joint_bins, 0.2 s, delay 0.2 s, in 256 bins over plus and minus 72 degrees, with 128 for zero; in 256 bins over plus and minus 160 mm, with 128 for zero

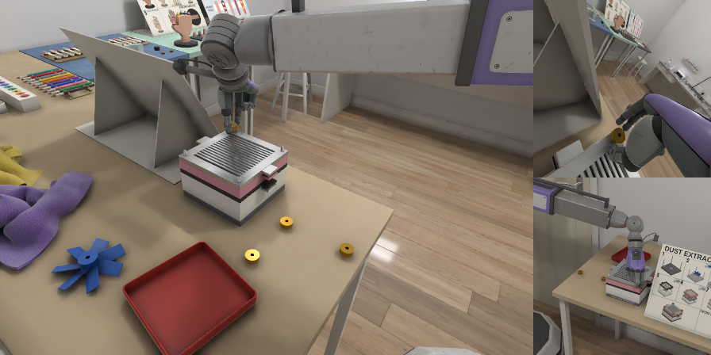R joints -5 81 218 -37 -71 80, 798 -27 881, 1 1 -100, 42 -91 0, 33, tips 16 24 122, 24 72 123, 6 70 123, -8 28 71, -17 29 62. Torso joints 695. Base. Camera 391 517 1216, 40 -71 -58, -85 -52 5

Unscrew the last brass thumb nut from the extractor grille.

128 128 128 128 128 128 86 128 128 128 128 128 128 128 128 128 128 128 129 127 129 131 128 128 128 128
